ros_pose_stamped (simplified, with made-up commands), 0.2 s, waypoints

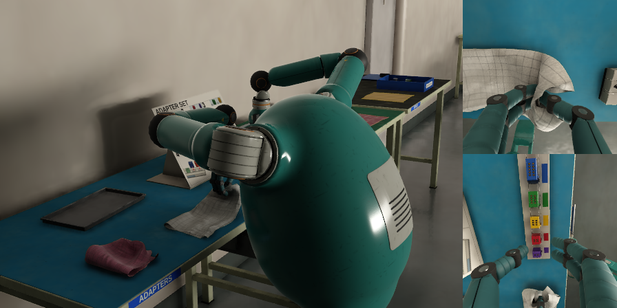R 366 -423 935, 0 0 -100, -100 -1 0, 36, tips 0 -27 145, 12 26 147, -12 26 147. L 373 -196 862, 0 4 -100, -6 -100 -4, 0, tips 0 6 142, 12 -9 145, -12 -10 145. Base. Camera -561 1276 1481, 50 -82 -28, -85 -52 -2
right_pose: {position: {x: 0.3657, y: -0.4228, z: 0.9353}, orientation: {x: -0.712, y: 0.702, z: 0.002, w: 0.001}}
right_gripper: {position: 0.0355}
right_thumb: {thumb_x: 0.0000, thumb_y: -0.0267, thumb_z: 0.1453}
right_index: {index_x: 0.0115, index_y: 0.0260, index_z: 0.1470}
right_middle: {middle_x: -0.0115, middle_y: 0.0258, middle_z: 0.1470}
left_pose: {position: {x: 0.3729, y: -0.1962, z: 0.8618}, orientation: {x: -0.999, y: 0.029, z: 0.000, w: 0.019}}
left_gripper: {position: 0.0000}
left_thumb: {thumb_x: 0.0000, thumb_y: 0.0058, thumb_z: 0.1418}
left_index: {index_x: 0.0115, index_y: -0.0092, index_z: 0.1449}
left_middle: {middle_x: -0.0115, middle_y: -0.0104, middle_z: 0.1453}
base: {forward: 0.0000, left: 0.0000, turn_left: 0.000}

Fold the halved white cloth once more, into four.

right_pose: {position: {x: 0.3655, y: -0.4226, z: 0.9347}, orientation: {x: -0.712, y: 0.702, z: 0.002, w: 0.001}}
right_gripper: {position: 0.0359}
right_thumb: {thumb_x: 0.0000, thumb_y: -0.0270, thumb_z: 0.1455}
right_index: {index_x: 0.0115, index_y: 0.0268, index_z: 0.1465}
right_middle: {middle_x: -0.0115, middle_y: 0.0257, middle_z: 0.1470}
left_pose: {position: {x: 0.3729, y: -0.1940, z: 0.8669}, orientation: {x: -0.999, y: 0.029, z: 0.001, w: 0.020}}
left_thumb: {thumb_x: 0.0000, thumb_y: -0.0091, thumb_z: 0.1337}
left_index: {index_x: 0.0115, index_y: 0.0049, index_z: 0.1385}
left_middle: {middle_x: -0.0115, middle_y: 0.0056, middle_z: 0.1382}
base: {forward: 0.0000, left: 0.0001, turn_left: 0.000}
